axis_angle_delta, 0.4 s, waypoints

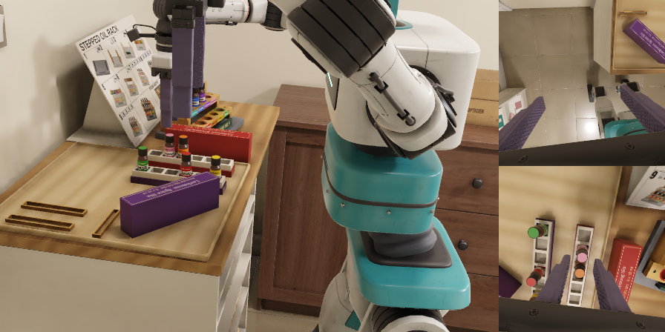R 481 -297 129, 0 0 -100, -14 -99 0, 40. L 370 239 368, 0 0 -100, 0 -100 0, 128. Base. Camera 267 1065 631, 1 -91 -41, -100 -4 6

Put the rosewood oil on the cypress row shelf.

right position: 0.0 -0.1 -4.9; rotation: -0.60 -0.43 0.68 0.5
left position: 0.0 0.0 0.0
base: 0.0 0.0 0.0
